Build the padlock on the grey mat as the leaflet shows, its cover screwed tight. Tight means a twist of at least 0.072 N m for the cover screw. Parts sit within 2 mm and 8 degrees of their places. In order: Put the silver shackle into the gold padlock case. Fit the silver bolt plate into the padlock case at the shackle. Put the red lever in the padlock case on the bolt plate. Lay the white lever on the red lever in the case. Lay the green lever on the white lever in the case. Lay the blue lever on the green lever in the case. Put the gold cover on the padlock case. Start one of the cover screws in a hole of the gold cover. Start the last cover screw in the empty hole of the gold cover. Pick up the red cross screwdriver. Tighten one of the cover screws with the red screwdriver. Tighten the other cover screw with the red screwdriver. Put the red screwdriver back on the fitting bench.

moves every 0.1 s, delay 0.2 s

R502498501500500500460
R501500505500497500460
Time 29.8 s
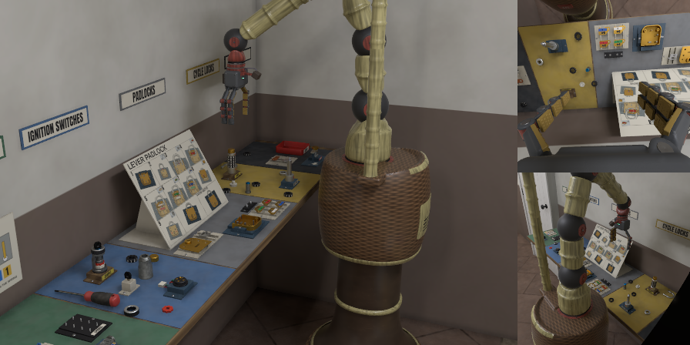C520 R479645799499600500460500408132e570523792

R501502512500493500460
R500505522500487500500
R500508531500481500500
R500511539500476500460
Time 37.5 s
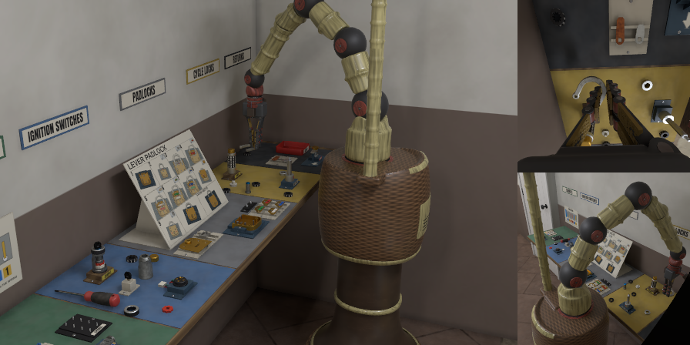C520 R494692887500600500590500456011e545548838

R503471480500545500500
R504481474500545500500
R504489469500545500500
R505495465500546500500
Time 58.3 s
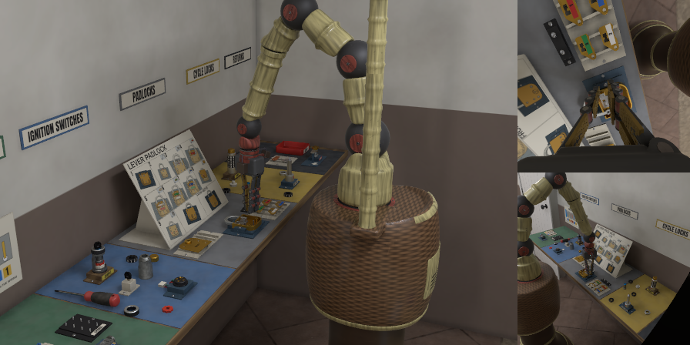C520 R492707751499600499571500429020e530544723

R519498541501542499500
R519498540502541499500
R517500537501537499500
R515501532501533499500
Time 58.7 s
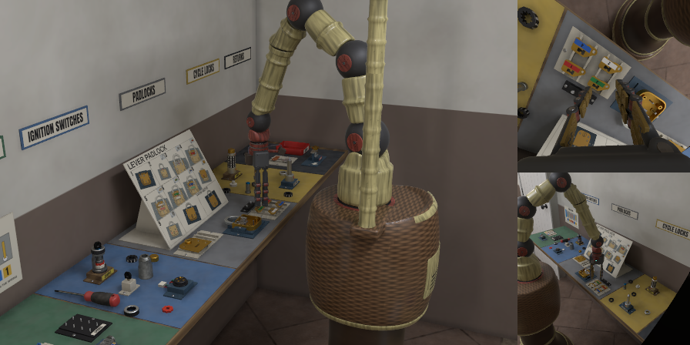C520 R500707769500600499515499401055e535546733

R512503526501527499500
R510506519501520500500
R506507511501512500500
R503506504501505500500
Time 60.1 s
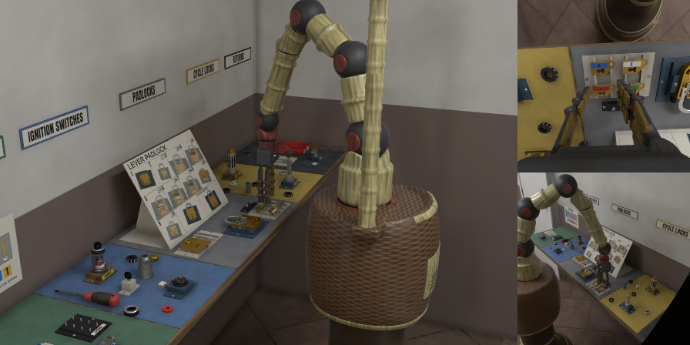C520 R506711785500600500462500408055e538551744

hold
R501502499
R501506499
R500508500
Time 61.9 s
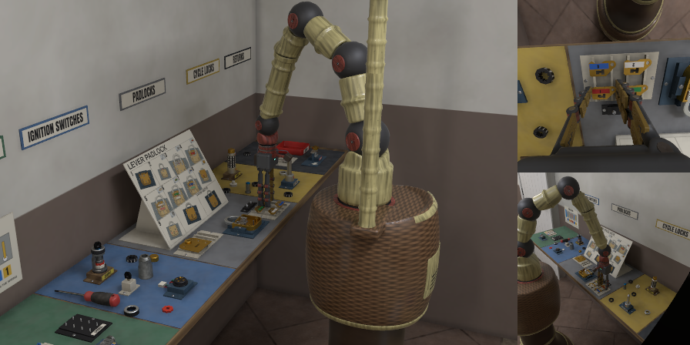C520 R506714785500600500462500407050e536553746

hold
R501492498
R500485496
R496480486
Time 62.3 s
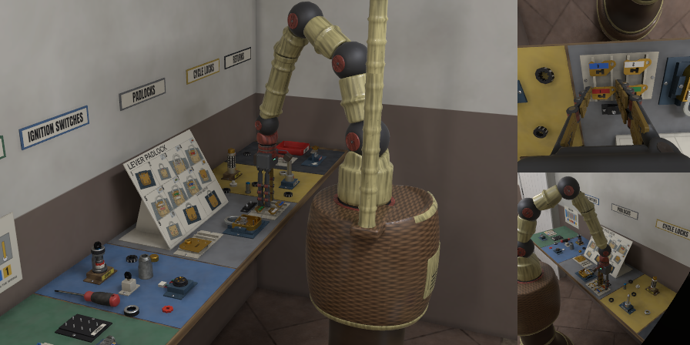C520 R506714785500600500462500407050e536553746

R492480475
R488486463
R485493457
R484498454
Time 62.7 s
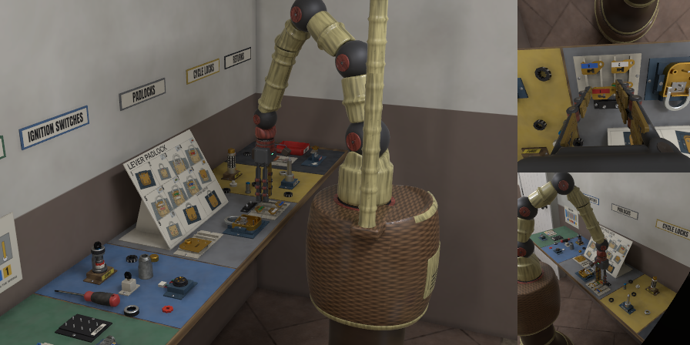C520 R504707778500600500462500408050e538548739

R484499453
R484498454
R485499455
R487499458
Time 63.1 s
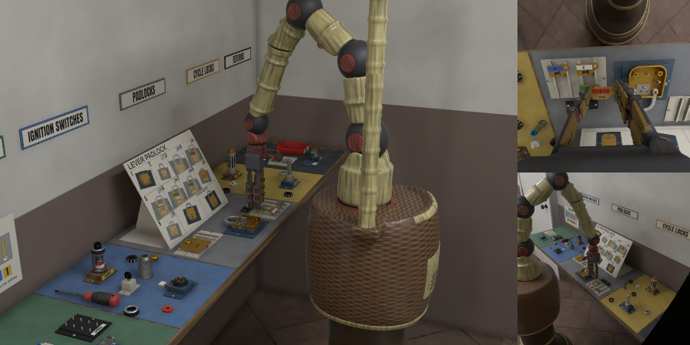C520 R497706757500600501462501408050e534545728

R488500463
R490500470
R492502477
R495503485
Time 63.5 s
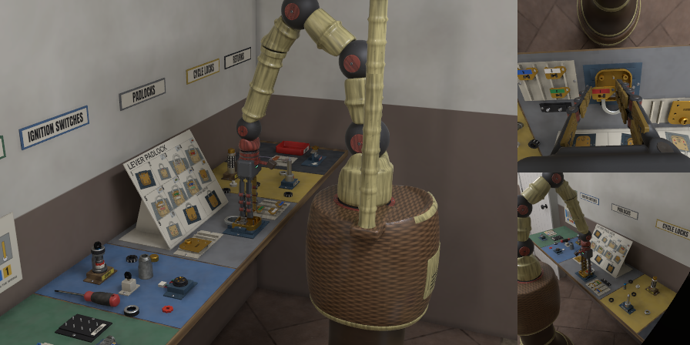C520 R491706740500600500462500408050e531543718

R498504492
R500502497500501500500
hold
hold
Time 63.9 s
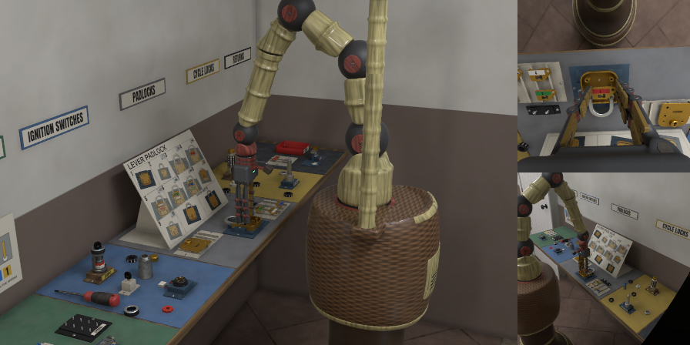C520 R488708734500600500462500408050e528544715

hold
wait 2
R502499502
hold
hold
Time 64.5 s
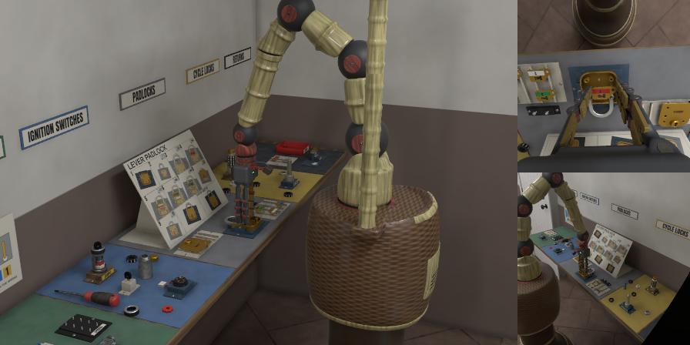C520 R488708734500600500461500408050e528544715

hold
hold
R501499500500498500500
R501500501
R502501501500499501500
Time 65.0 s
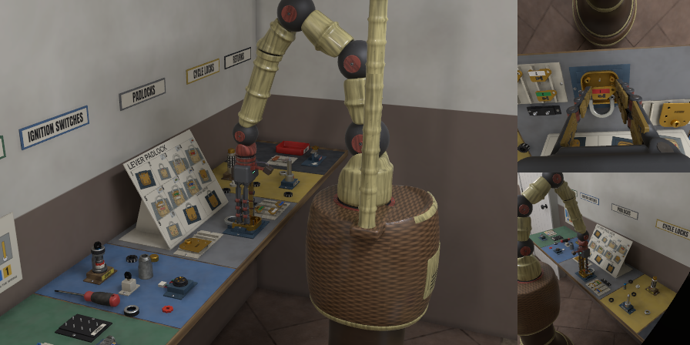C520 R489708734500600500462500408050e528544715

R502502500
R502501500
R501501500
R501501500
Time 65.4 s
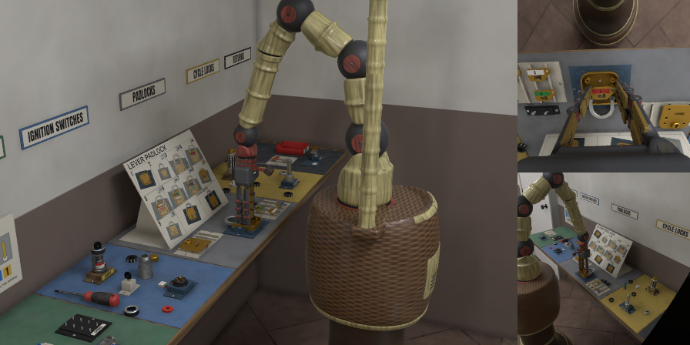C520 R489709735499600500463500407050e527545716

R501501500
R501499500
hold
hold
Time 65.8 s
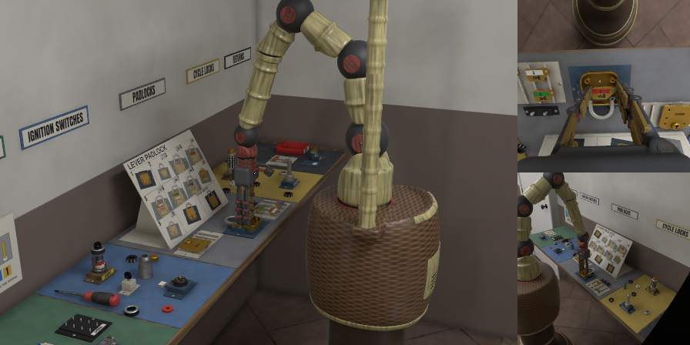C520 R489710735499600500463500407050e527545716

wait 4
R501499500500500500510
R501500500500500500505
hold
hold
hold
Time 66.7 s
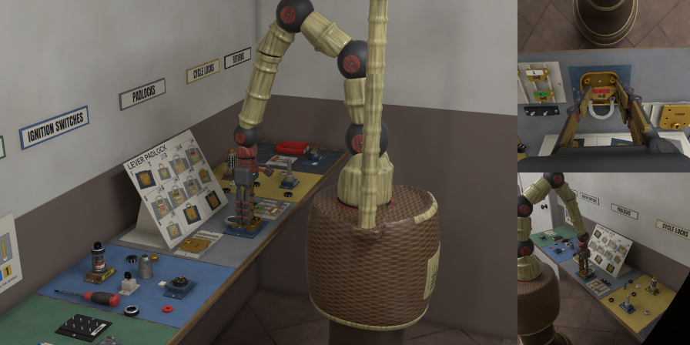C520 R489710735499600500463500407050e527545716

hold
hold
hold
R504493503
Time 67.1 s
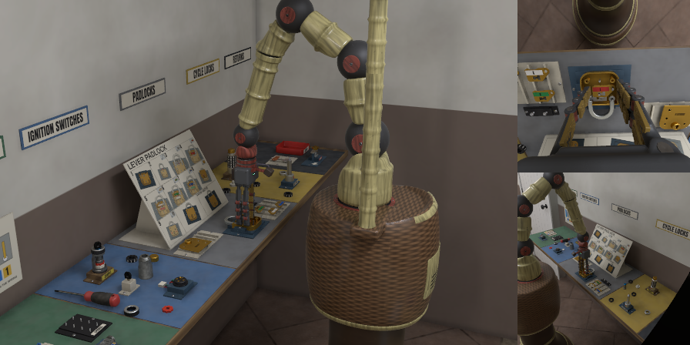C520 R489710734499600500463500407055e527546716

R507488508
R515488518
R523492528
R529496536
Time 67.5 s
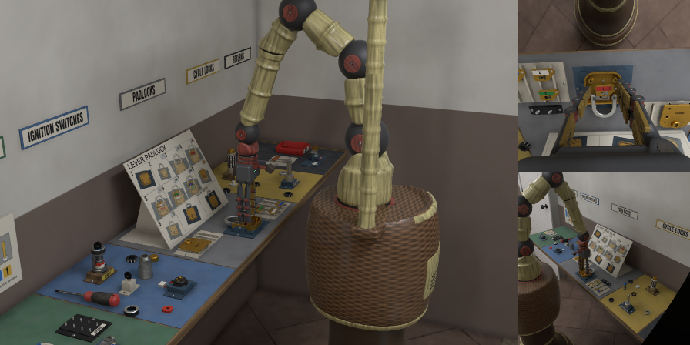C520 R490707737500600500463500407055e529544716

R531499539
R530500537
R528501533500501499500
R523503527
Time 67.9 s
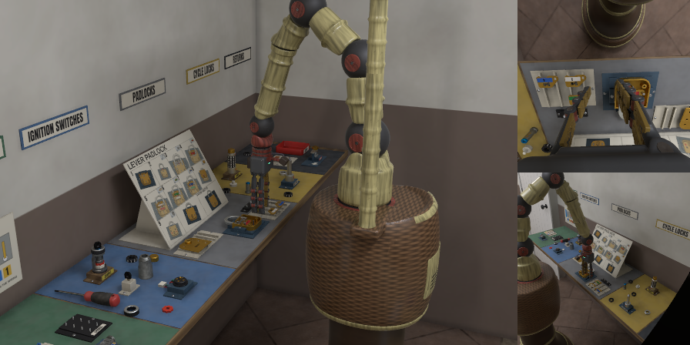C520 R502706752499600499463499407055e536543723

R517506520
R511508512
R505508505
R502504501501500500500
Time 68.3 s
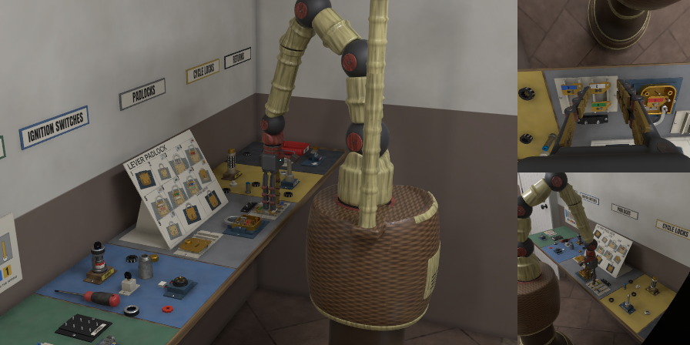C520 R511709763500600499462499407055e540544731

hold
hold
hold
hold
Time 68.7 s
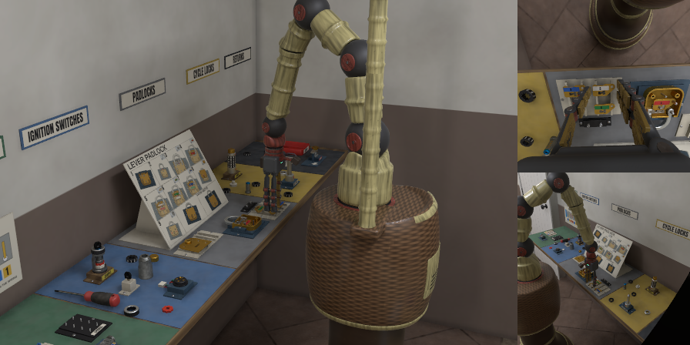C520 R512710764500600500462499407055e540546733

hold
R500499499
R500499498
hold
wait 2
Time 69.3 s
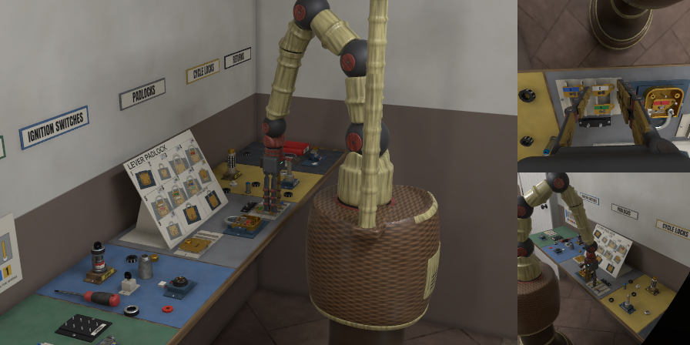C520 R512711764500600500462500407055e540546733

R501503500
R501507501
R501508500
R501505500
R501502499
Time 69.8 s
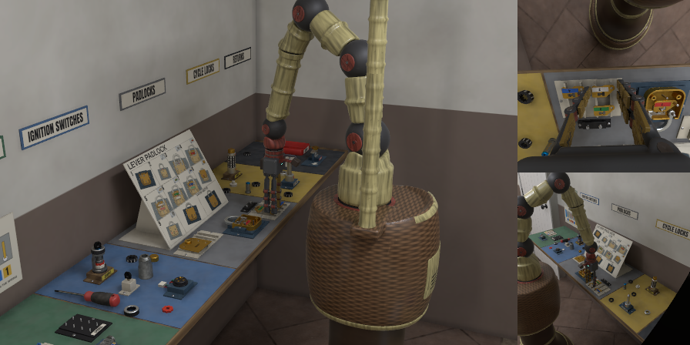C520 R512712764500600500462500407055e539547735

hold
hold
R501499500500500500491
hold
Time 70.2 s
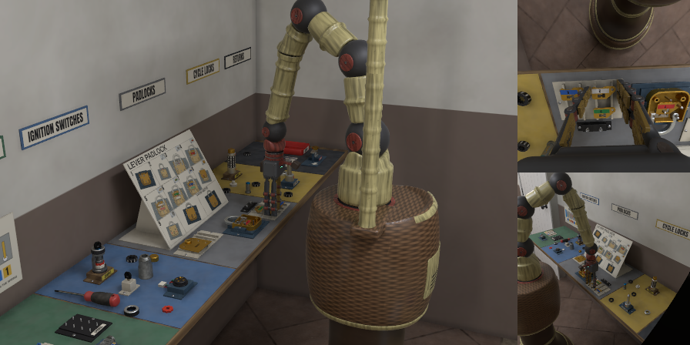C520 R512714764500600500462500407055e538548735

hold
hold
hold
hold
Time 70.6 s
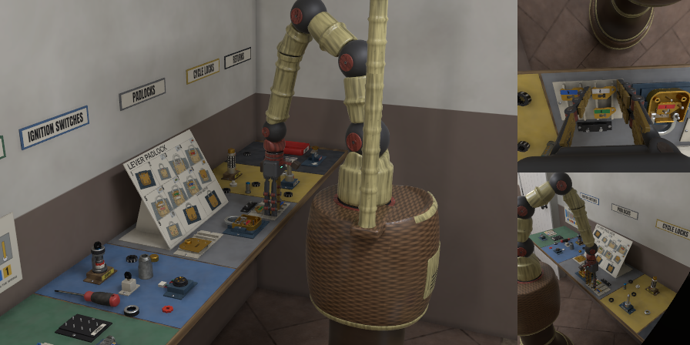C520 R512714764500600500462500407053e538549736

hold
R500498499500500500494
hold
hold
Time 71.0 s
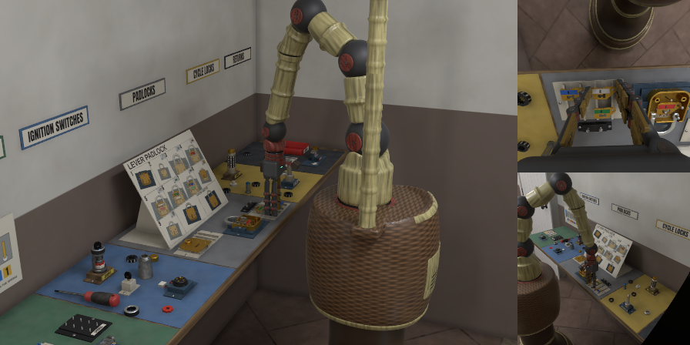C520 R512714764500600500462500407050e538549736

hold
R500491498
R498483496
R490479486
R482481475
